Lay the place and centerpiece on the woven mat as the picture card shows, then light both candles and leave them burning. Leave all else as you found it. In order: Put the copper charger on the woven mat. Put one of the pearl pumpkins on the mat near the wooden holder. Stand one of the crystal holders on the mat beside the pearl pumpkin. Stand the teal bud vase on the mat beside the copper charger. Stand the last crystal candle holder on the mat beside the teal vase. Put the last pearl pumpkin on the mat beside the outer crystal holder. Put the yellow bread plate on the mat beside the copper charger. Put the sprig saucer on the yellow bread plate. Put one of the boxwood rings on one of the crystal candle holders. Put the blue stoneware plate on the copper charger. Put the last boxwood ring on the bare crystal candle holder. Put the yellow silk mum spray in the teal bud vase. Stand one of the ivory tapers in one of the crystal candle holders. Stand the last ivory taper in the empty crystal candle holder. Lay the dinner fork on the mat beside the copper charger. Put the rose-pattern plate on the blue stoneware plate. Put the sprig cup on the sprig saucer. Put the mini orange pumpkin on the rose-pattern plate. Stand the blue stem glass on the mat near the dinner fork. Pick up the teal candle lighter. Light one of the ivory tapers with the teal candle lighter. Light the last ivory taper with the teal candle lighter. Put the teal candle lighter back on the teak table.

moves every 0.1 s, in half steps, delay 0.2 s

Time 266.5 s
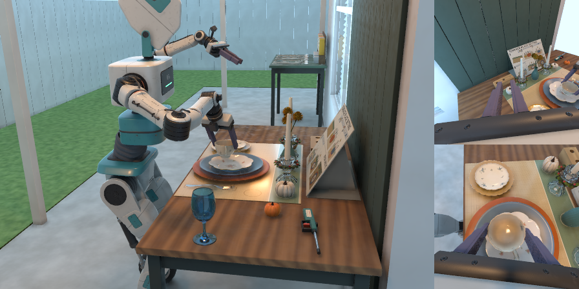C518 R509647696522586545589500455089e471597594 L529570792572543446440500420020e410569838

R521500606501502499500
R519502607501506499500
R517504607501512499500
R511506607500516500500
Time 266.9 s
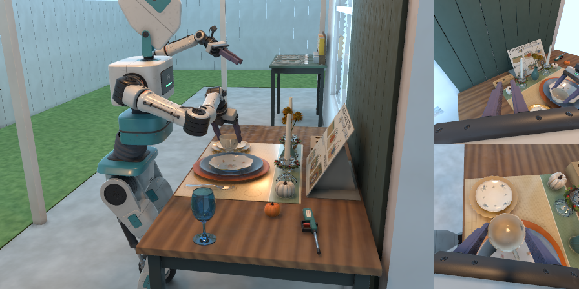C518 R514647719523586545589500454089e484599616 L529570792572543446440500420020e410569838

R507506606500520500500
R507506600501522499500
R505506593501520499500
R503504572501516499500
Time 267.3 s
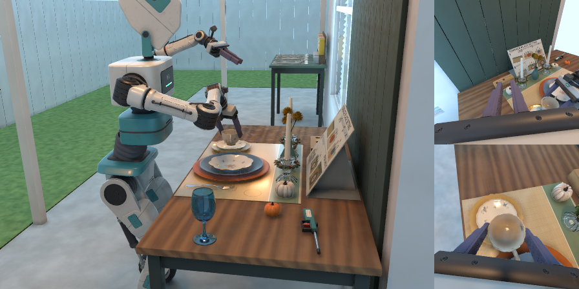C518 R516648742529586541581500442089e490600640 L529570792572543446440500420020e410569838

R501504548501512499500
R502502521
hold
hold
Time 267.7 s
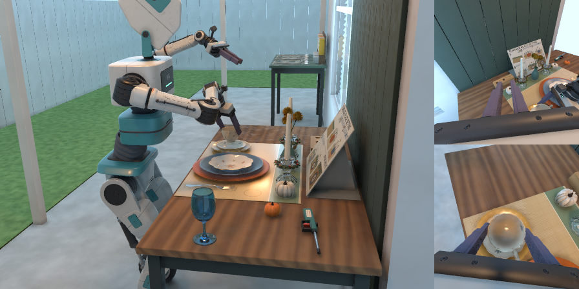C518 R516649754533586538576500435089e489600653 L529570792572543446440500420020e410569838

R500500500
R500502500
R500512500
R499522499
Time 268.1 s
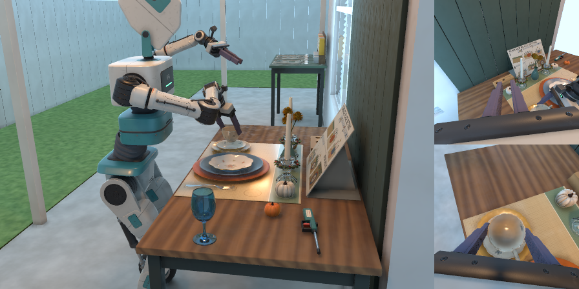C518 R516650754533586539576500435089e489600653 L529570792572543446440500420020e410569838

R499526499
R500526497
R501520499
R500514500500500500523
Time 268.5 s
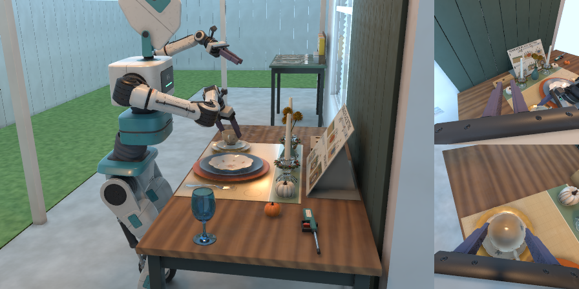C518 R516655754533586539576500435089e488603653 L529570792572543446440500420020e410569838

R500508500
hold
hold
hold
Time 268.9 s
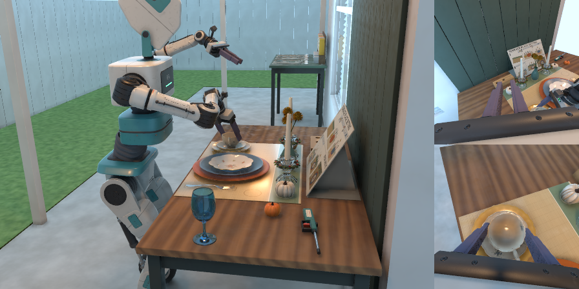C518 R516657754533586539576500435102e488603653 L529570792572543446440500420020e410569838

hold
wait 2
R491482492
R484462482
R481450476
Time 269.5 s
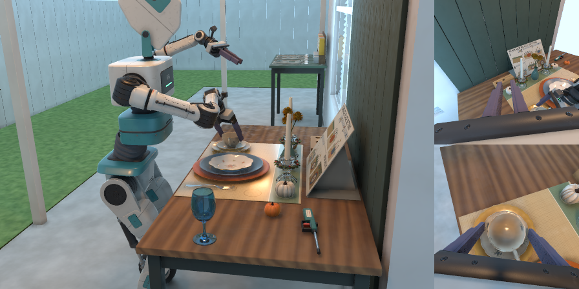C518 R515655753533586539576500435112e488603652 L529570792572543445440500420020e410569838

R482448475
R488454466499502501500
R496462452499504501463
R511472428500506500500
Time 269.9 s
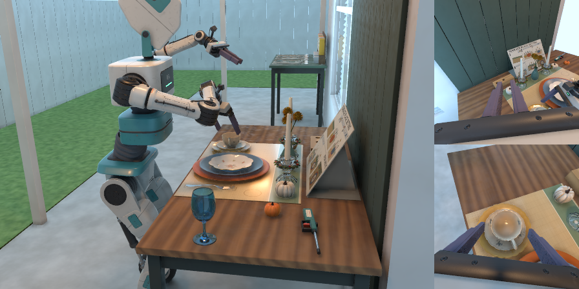C518 R512645747533586538576500434112e490599647 L529570792572543445440500420020e410569838

R523480409500506500500
R527482399499506501500
R529484395497508503500
R527488393499508501500
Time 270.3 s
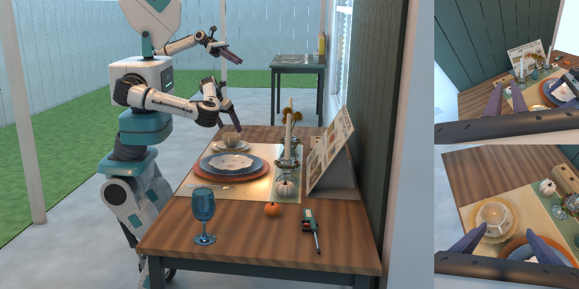C518 R516639728535586537573500431080e489597630 L529570792572543445440500420020e410569838

R526494392499506501500
R523498392499506501500
R523500392499506501500
R520504392499506501500
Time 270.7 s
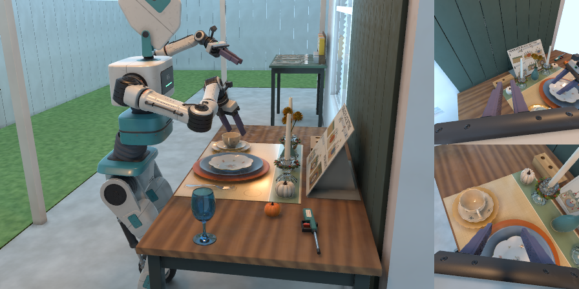C518 R522637705536586535569500427075e482596609 L529570792572543445440500420020e410569838

R519506391499506501500
R517508392499506501500e440488426
R519510391
R519510391499504501500
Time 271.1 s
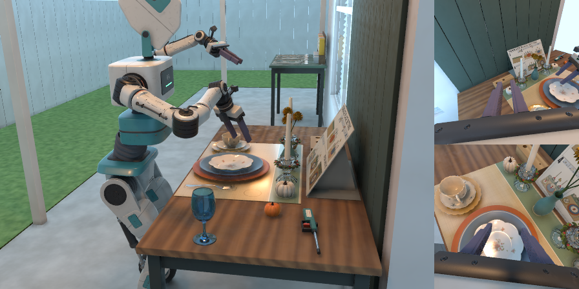C518 R526638681537587533566501425075e470594592 L529570792572543445440500420020e410569838

R517510392499506501500
R517510392499506501500
R516510391499504501500
R519508391497504500500
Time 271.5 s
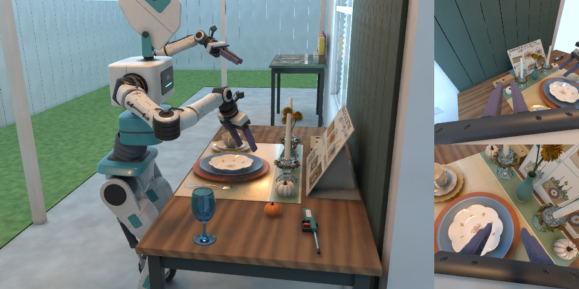C518 R530641657537587531563501422075e456592580 L529570792572543445440500420020e410569838

R519510391497506500500
R519510391499506501500
R517510389
R516510391500504500500
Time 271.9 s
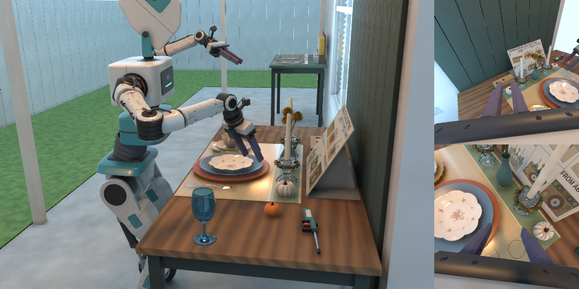C518 R535643633538588529560500420075e445590574 L529570792572543445440500420020e410569838

R516512391500506500500
R514516392497506500500e480490492
R512520392497506500500
R510522391499506501500
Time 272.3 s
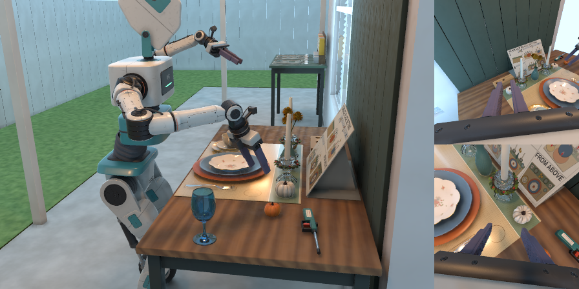C518 R538645609538588528558501418075e439589572 L529570792572543445440500420020e410569838

R507528394499504501500
R505530399497504500500
R502532408497504500500
R501526429499504501500
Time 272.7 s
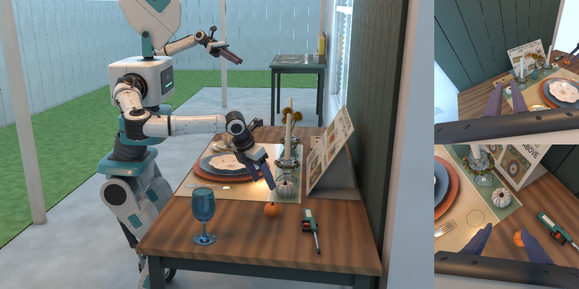C518 R540651585539589526555501416075e439589571 L529570792572543446440500420020e410569838

R499518452
R499508477
hold
R500500500
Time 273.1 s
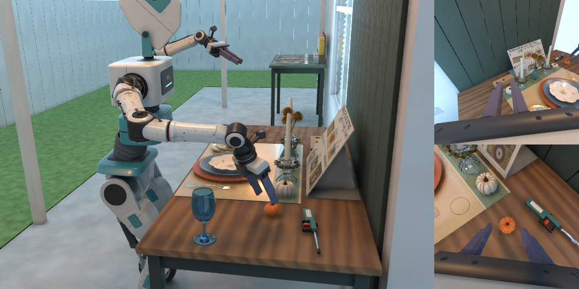C518 R540655574538589525553501415075e441591572 L529570792572543446440500420020e410569838

hold
R501504501
R509518505
R516536510
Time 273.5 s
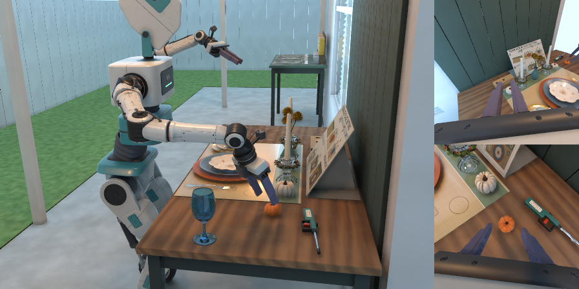C518 R540655574539589525553500415075e441591572 L529570792572543446440500420020e410569838

R520548514
R522550515
R517540511
R511528505500500500473
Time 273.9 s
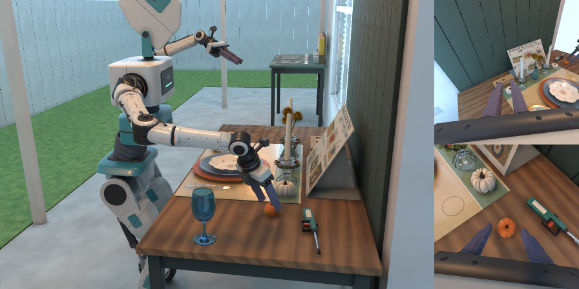C518 R544665577538589525553501416075e445595575 L529570792572543446440500420020e410569838

R506516503
R503508503
hold
hold
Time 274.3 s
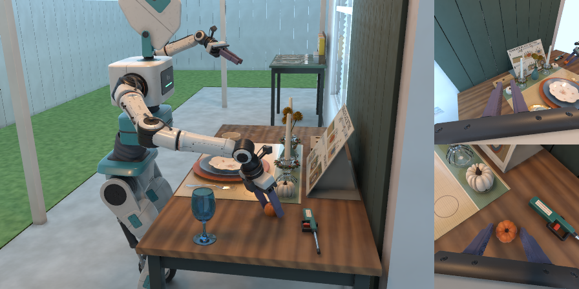C518 R546669578538589525553501416051e447597577 L529570792572543446440500420020e410569838

hold
R500500500499500499497
hold
hold
hold
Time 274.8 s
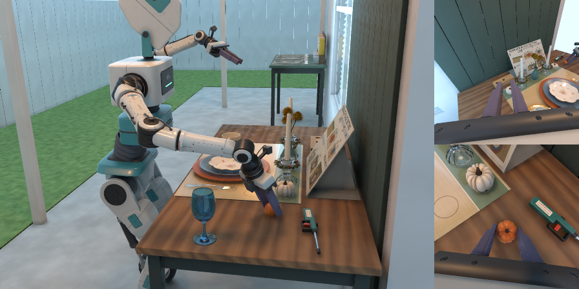C518 R546669578539589524554500416050e447597576 L529570792572543446440500420020e410569838

R500480500
R497462506500498500500
R495464526500490500500
R488480550501480501500
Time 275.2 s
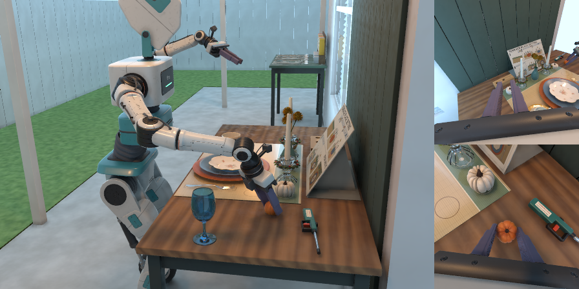C518 R546665579539589525554500416050e446595576 L529570792572543446440500420020e410569838

R482488574501472501500
R477490588500466500500
R474490597500464500500
R471490600500466500500
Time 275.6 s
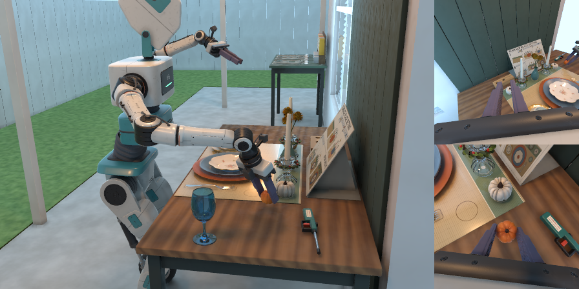C518 R542661593533589532569500428050e445595575 L529570792572543446440500420020e410569838

R468490603501468501500e503496500
R468488603501470501500e504496501
R471486603503470500500e511500505
R471488603501470501500
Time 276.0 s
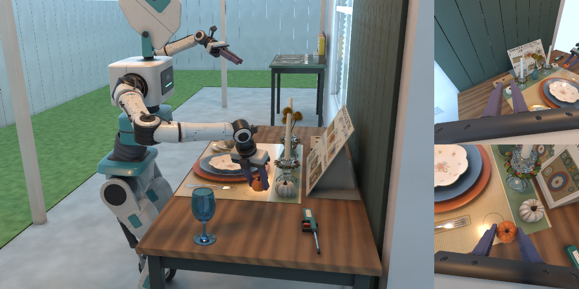C518 R535659615524589538585500447050e445594575 L529570792572543446440500420020e410569838

R470488601500470500500
R470488601500472500500
R470488601501470501500
R471488600501470501500
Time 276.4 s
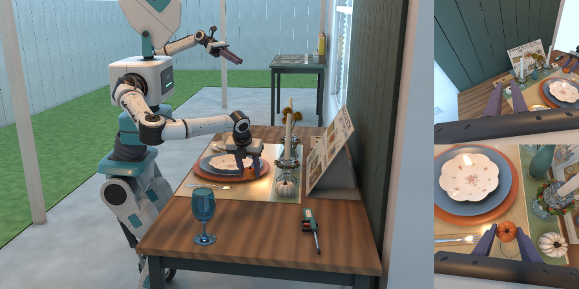C518 R528656638515589543594500467050e450595577 L529570792572543446440500420020e410569838

R468490600501470499500
R468492600501468499500
R467496598501466501500
R468500597501464501500
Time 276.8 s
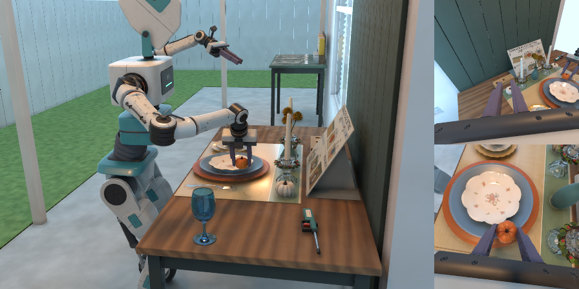C518 R522655657506589545599500487050e456597581 L529570792572543446440500420020e410569838

R470502590500466500500
R474504577500470500500
R480504556501476501500
R488502536501484501500
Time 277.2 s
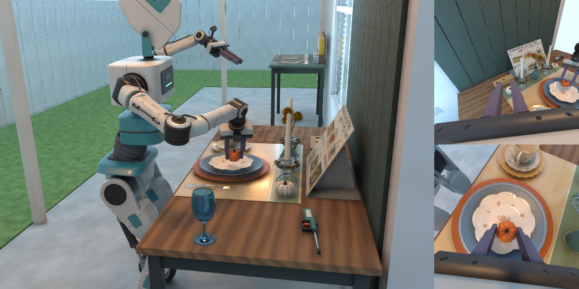C518 R514655679493589545599500516050e469600593 L529570792572543446440500420020e410569838

R495500517
R497500506501498499500
hold
hold
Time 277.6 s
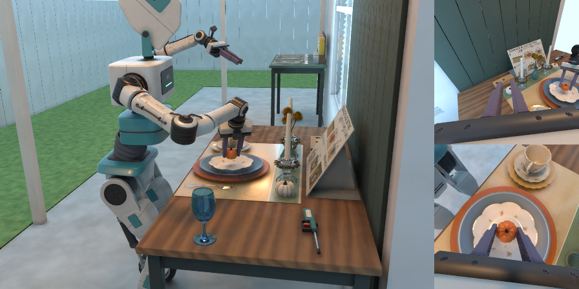C518 R513655684489589545597500523050e472601597 L529570792572543446440500420020e410569838

R500514500
R499528501
R500532503
R500530503
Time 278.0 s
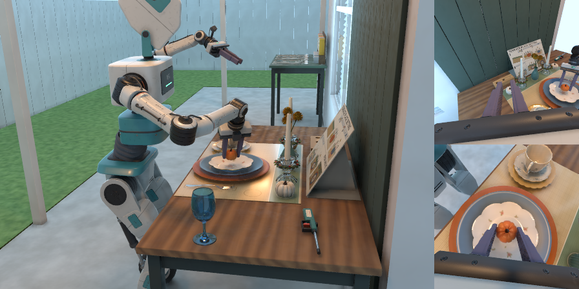C518 R513658684489589545597500523050e471603597 L529570792572543446440500420020e410569838

R499526501e501502501
R500518500500500500525
R501508499
hold
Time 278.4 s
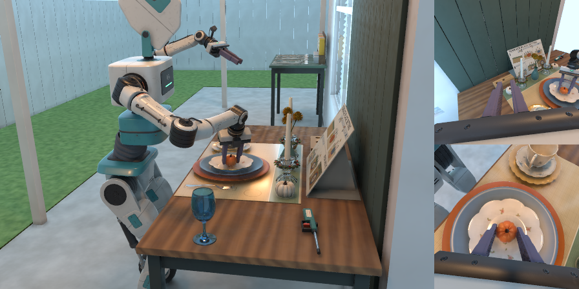C518 R513664685489589545597500523050e471604597 L529570792572543446440500420020e410569838

hold
hold
hold
hold
